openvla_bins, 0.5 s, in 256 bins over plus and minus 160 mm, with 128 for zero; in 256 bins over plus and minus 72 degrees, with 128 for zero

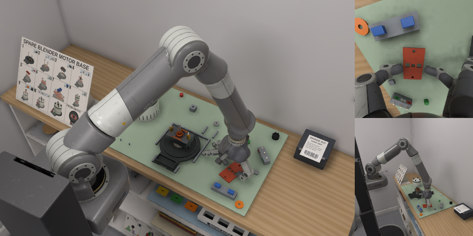R 210 197 1410, 2 68 73, -66 -54 52, 50, tips 0 -38 161, 30 123 159, 0 35 162, -30 124 157. Base. Camera 1197, -2 -68 -73

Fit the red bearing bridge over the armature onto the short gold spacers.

128 130 131 128 128 128 85 128 128 128 128 128 128 128 128 128 128 128 128 128 128 128
